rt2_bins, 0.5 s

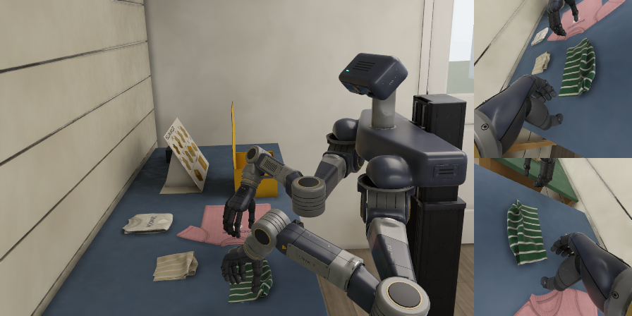R 423 -120 91, 2 2 -100, 58 81 3, 62, tips 15 8 124, 21 85 125, 4 86 125, -13 86 122, -27 88 109. L 414 192 92, 3 -5 -100, -57 82 -5, 40, tips 15 -19 124, 21 -74 125, 4 -74 125, -12 -75 121, -28 -77 109. Base. Camera 403 1216 728, 2 -96 -29, -100 -1 -4

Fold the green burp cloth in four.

0 130 133 120 126 130 103 156 128 139 128 128 118 128 128 118 128 128 118 128 128 119 128 130 120 120 132 132 152 214 128 117 128 128 136 128 128 138 128 128 138 128 128 138 128 128 128 128
